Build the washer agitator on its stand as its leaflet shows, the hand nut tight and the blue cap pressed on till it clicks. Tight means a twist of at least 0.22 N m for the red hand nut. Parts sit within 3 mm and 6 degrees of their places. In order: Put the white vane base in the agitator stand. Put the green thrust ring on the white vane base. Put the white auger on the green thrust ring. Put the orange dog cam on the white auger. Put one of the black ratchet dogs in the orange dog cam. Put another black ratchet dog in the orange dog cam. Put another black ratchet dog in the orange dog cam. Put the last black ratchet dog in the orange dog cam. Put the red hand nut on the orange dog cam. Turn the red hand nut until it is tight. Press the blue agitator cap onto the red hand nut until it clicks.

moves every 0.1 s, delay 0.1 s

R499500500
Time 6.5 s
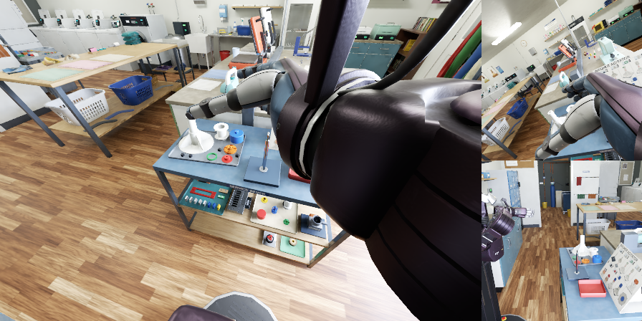C544 R493520297418528550550494586081t513490603i518589604m503590605r489590602l476588586e583514257 E531544

E491501
E467504
E434509
E402514
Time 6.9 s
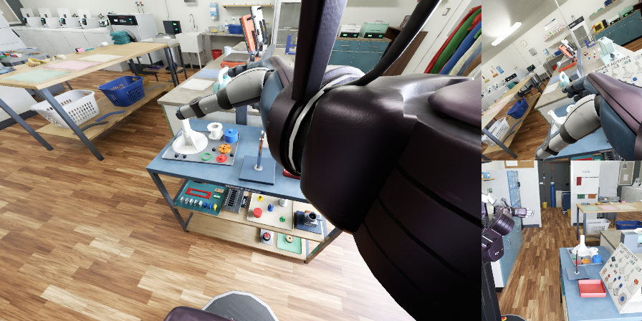C545 R488519297415528544544494590081t513490603i518589604m503590605r489590602l476588586e581514263 E527545

E378517
E368518
E371518
E390515
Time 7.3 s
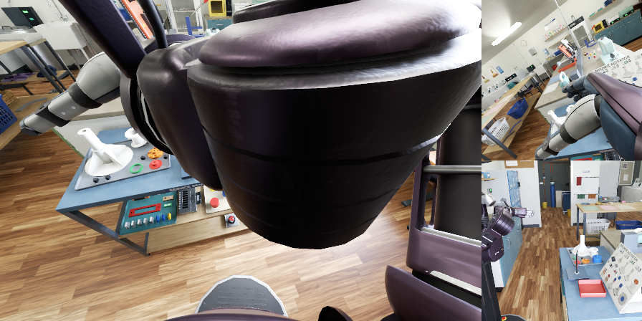C549 R456518284404528497495494600081t513490603i518589604m503590605r489590602l476588586e554512300 E498549

E423511
hold
hold
hold
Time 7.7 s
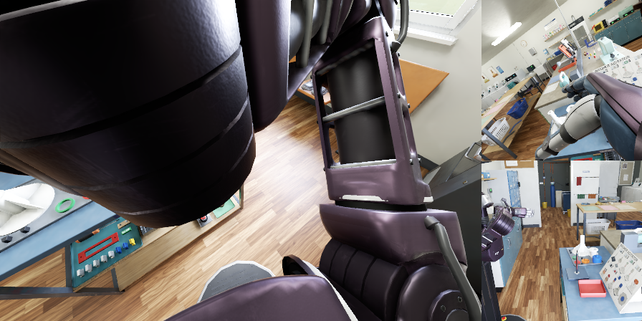C552 R441517269410528466463494593081t513490603i518589604m503590605r489590602l476588586e528512315 E479551

hold
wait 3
R499498499
R499492499e500492500
R499483499e500483500
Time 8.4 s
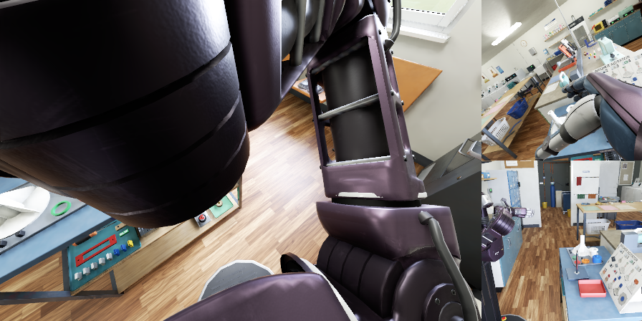C552 R441517268411528465462494592081t513490603i518589604m503590605r489590602l476588586e527511315 E478551

R499477499e500477500
R499477499e500477500
R499480499e499479500
R499488499e499486500
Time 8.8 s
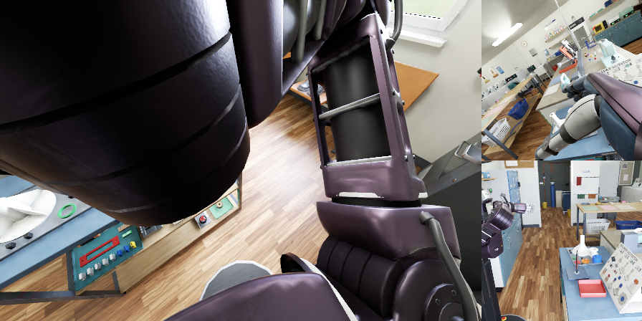C552 R441516268411528465462494592081t513490603i518589604m503590605r489590602l476588586e527511315 E478551

hold
hold
hold
R499499499
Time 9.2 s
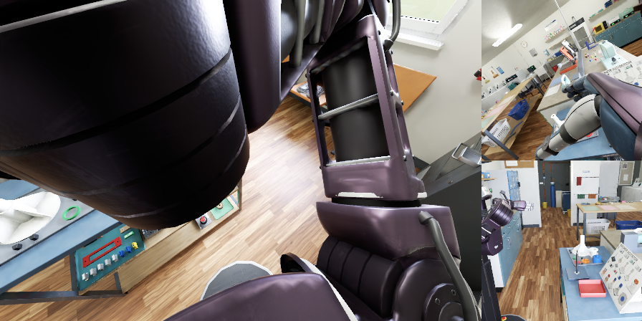C552 R441517268411528465462494592081t513490603i518589604m503590605r489590602l476588586e527511315 E478551

hold
hold
B501504500
B501510499
B502518499
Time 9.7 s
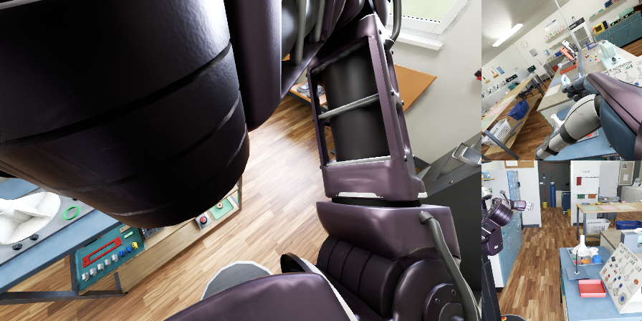C552 R441517268411528465462494592081t513490603i518589604m503590605r489590602l476588586e527511315 E478551

B503525499
B505531498
B505537497
B506543497
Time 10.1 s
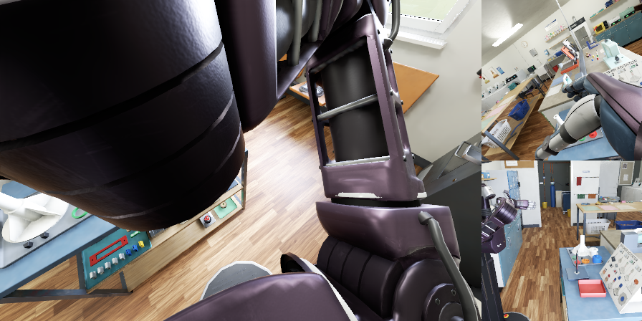C552 R440517268411528465462494592081t513490603i518589604m503590605r489590602l476588586e526511315 E478551

B506549497
B507554496
B508558496
B509562496
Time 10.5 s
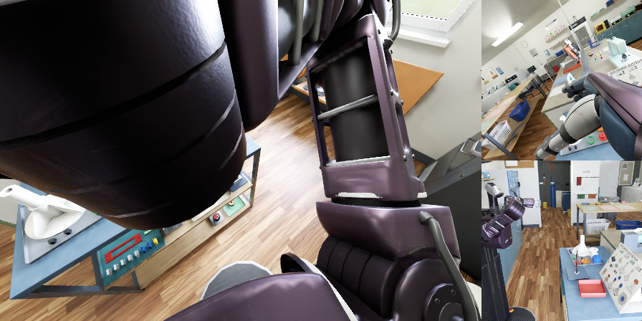C552 R440517268411528465462494592081t513490603i518589604m503590605r489590602l476588586e526511315 E478551

B509566496
B509568495
B509570495
B510571495
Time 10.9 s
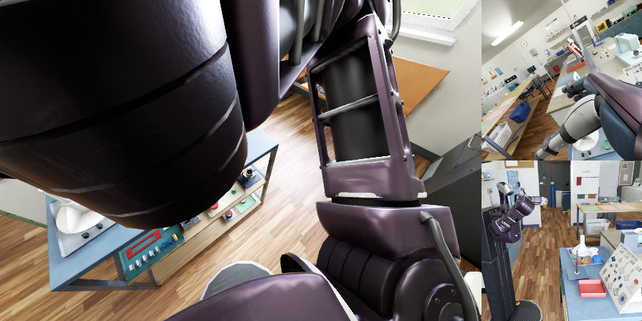C552 R440517268411528465462494592081t513490603i518589604m503590605r489590602l476588586e527511315 E478551

B510571496
B510572496
B509571495
B509569495
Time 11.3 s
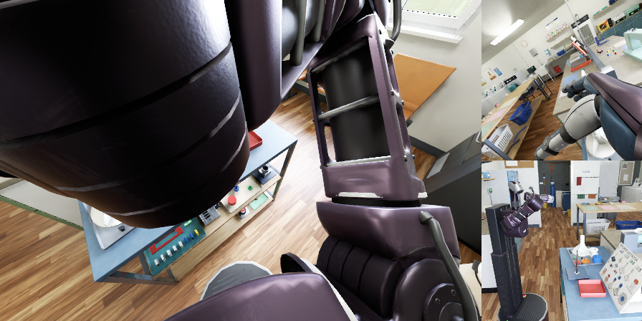C552 R441517268411528465462494592081t513490603i518589604m503590605r489590602l476588586e527511315 E478551

B509568495
B509564496
B509562496
B508557496
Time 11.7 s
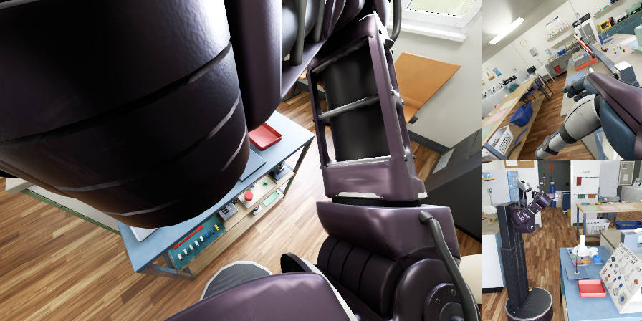C552 R441517268411528465462494592081t513490603i518589604m503590605r489590602l476588586e527511315 E478551

B507552497
B506546497
B506541497
B505536498
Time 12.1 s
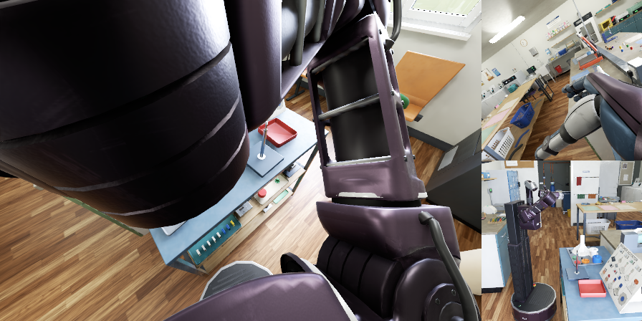C552 R441517268411528465462494592081t513490603i518589604m503590605r489590602l476588586e528511315 E478551

B504529498
B503523498
B502515499
B501508500
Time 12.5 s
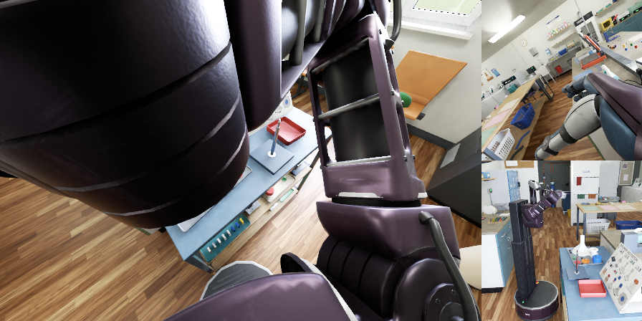C552 R441517268411528465462494592081t513490603i518589604m503590605r489590602l476588586e528511315 E478551

hold
hold
hold
hold
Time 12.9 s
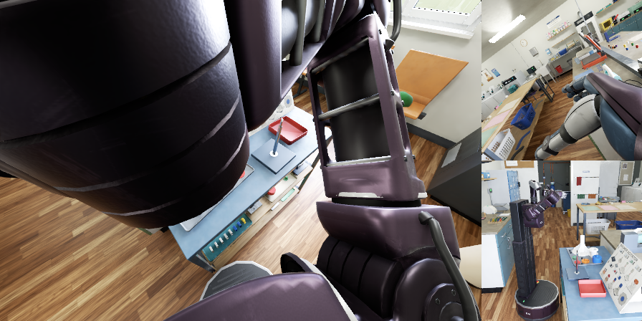C552 R441517268411528465462494592081t513490603i518589604m503590605r489590602l476588586e527511315 E478551

hold
hold
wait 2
Rr500499500
Ri501500500r500485501l500495502
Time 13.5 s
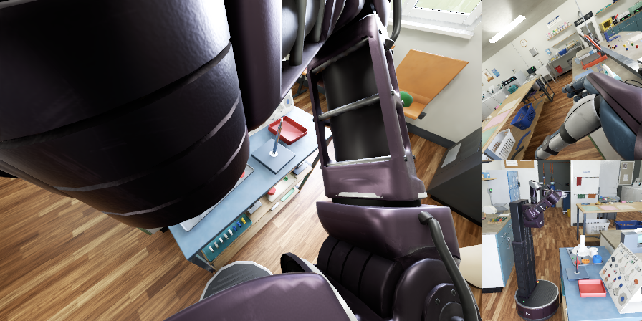C552 R441517268411528465462494592081t513490603i518589604m503590605r489590602l476588586e527511315 E478551

Ri502500500m501500500r500459492l503472506
Rm502500500r502448467l506450491
Rr502464457l506453467
Rr501486465l502474462
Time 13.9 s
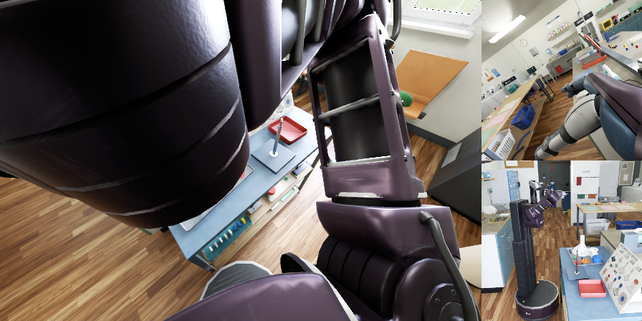C552 R441517268411528465462494592081t513490603i519589604m504590605r490547592l480557590e527511315 E478551

Rr501498484l501496474
Rl501501492
hold
R499501499499500499500r500500499l500500499
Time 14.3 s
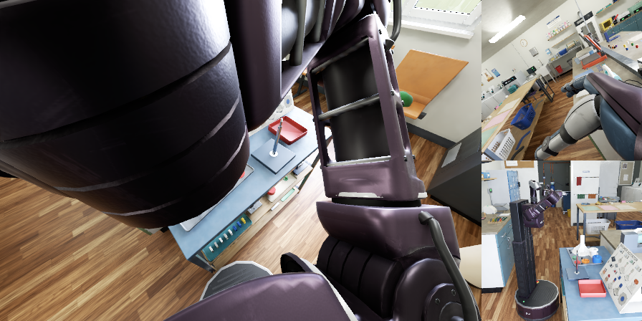C552 R441517268411528465462494592081t513489603i520589604m505590605r492533557l482532552e527511315 E478551

R498504499495499498500l500500499
R498508498490498496500
R498513498484496494500l500501499e501511506
R498517497478495492500e503513507
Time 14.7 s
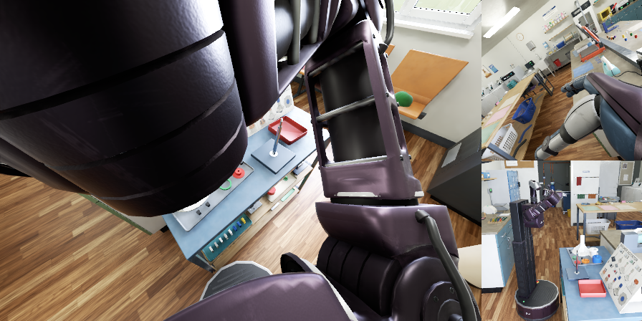C552 R441519268412528461460504592081t513489603i520589604m505590605r492533556l482532551e527513316 E478551

R499519495471495489500e503516509
R500520492464494487500e502521511
R501518489458493487500e502526512
R503514487452493486500e504530513
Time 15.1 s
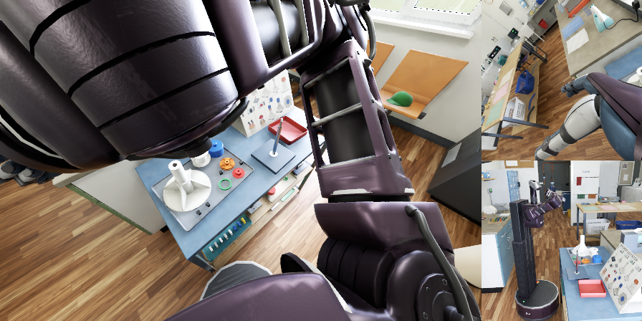C552 R441527265420519443457548577081t513489603i520589604m505590605r492533556l482533550e528519320 E478551

R505508487445494484500e505533512
R505500489439495483500e506536512
R505490493434496483500e506540511
R504481501428497483500e508543509
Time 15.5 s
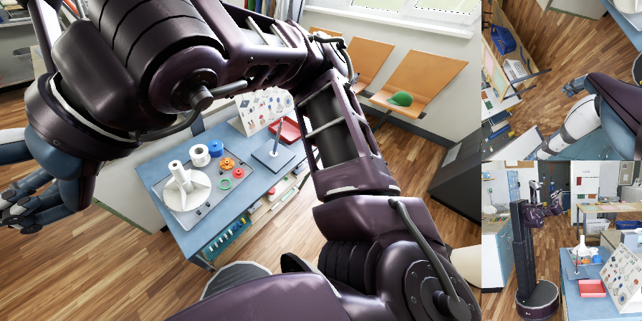C552 R443528260425486435470594515081t513489603i520589604m505590605r492533556l482533550e529532324 E478551

R501474514424498482500e510544507
R498470530420499482500
R495472547418500481500e512549502
R492480563416501481500e512546498
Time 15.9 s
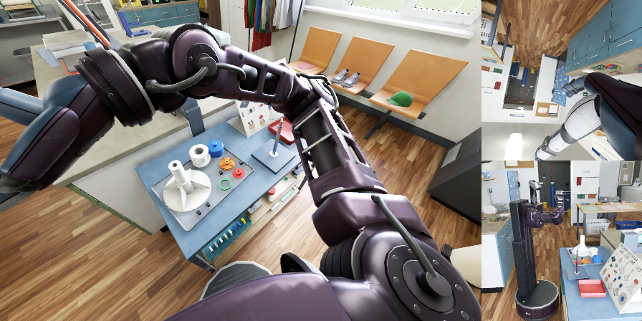C552 R443516269418452471492562422081t513489603i520589604m505590605r492533556l482533550e533549327 E478551

R489492579415503481500e513545495
R488510589416503481500e514546493
R490530594417504482500
R492550592418505482500
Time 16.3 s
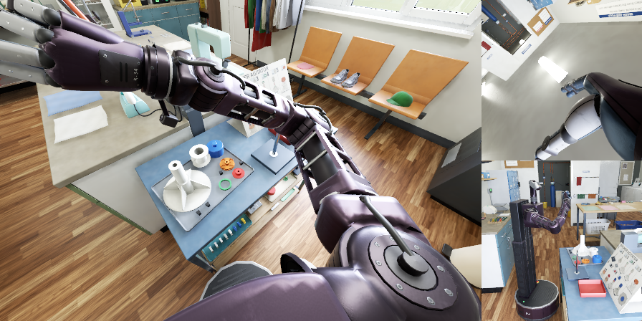C552 R439516303406475523491453412081t513489603i520589604m505590605r492533556l482533550e538567326 E478551

R496567585420506483500
R501581573423506484500e516537484
R507590558428507484500e516534483
R511595543432507485500e516530482
